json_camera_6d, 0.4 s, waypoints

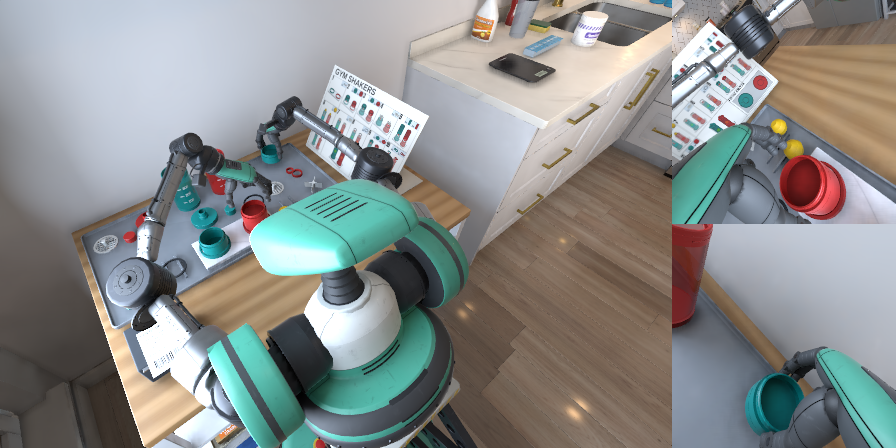R -227 -255 1202, 2 66 75, -80 -44 41, 65, tips 15 7 125, 24 88 126, 6 87 125, -10 43 56, -22 41 51. L -241 -67 951, 3 65 76, -96 23 -17, 86, tips 15 4 124, 24 -97 125, 6 -97 125, -10 -40 66, -21 -39 59. Base. Camera 786, -2 -66 -75
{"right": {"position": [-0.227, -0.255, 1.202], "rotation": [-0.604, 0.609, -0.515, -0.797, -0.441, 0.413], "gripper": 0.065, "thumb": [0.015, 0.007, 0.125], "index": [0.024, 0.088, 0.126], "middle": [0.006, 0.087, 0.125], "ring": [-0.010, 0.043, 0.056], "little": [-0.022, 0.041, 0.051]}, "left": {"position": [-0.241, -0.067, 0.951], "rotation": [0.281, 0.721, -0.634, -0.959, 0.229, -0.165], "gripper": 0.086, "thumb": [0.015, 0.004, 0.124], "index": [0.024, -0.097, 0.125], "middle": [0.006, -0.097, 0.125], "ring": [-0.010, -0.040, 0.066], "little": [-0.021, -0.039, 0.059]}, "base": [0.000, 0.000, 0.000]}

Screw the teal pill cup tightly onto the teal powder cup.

{"right": {"position": [-0.227, -0.265, 1.191], "rotation": [-0.604, 0.608, -0.515, -0.797, -0.441, 0.414], "gripper": 0.050, "thumb": [0.017, 0.041, 0.119], "index": [0.023, 0.070, 0.125], "middle": [0.006, 0.070, 0.122], "ring": [-0.010, 0.043, 0.056], "little": [-0.021, 0.041, 0.052]}, "left": {"position": [-0.241, -0.067, 0.952], "rotation": [0.281, 0.720, -0.634, -0.959, 0.229, -0.165], "gripper": 0.086, "thumb": [0.015, 0.003, 0.124], "index": [0.024, -0.097, 0.125], "middle": [0.006, -0.097, 0.125], "ring": [-0.010, -0.040, 0.066], "little": [-0.021, -0.039, 0.059]}, "base": [0.000, 0.000, 0.000]}
